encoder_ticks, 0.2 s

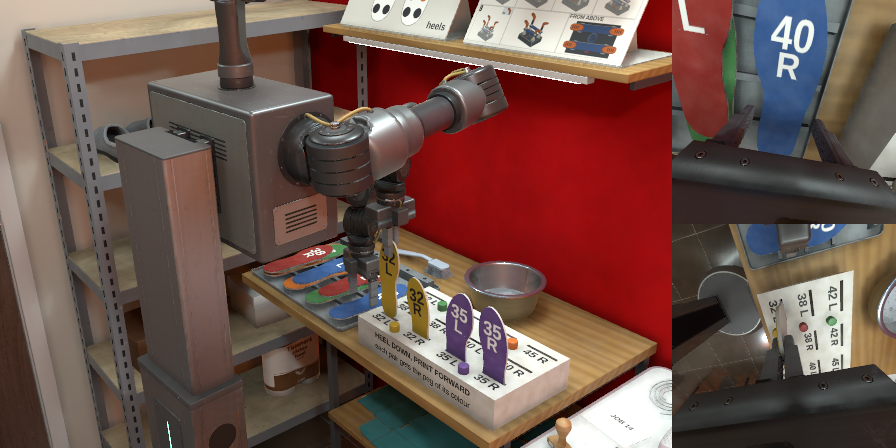R joints 97 -1 -115 108 -64 -1 -69, 415 -21 992, 0 0 -100, 100 -7 0, 4. L joints 69 16 -115 81 -57 -15 -33, 475 148 789, 0 0 -100, -14 -99 0, 81. Torso joints 861. Base. Camera -682 -1155 1722, 59 71 -39, 76 -65 -4
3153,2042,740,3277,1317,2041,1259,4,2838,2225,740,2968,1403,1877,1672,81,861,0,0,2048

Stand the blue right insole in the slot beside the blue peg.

3146,2041,736,3273,1320,2034,1256,0,2832,2222,737,2956,1410,1877,1665,81,861,0,0,2048
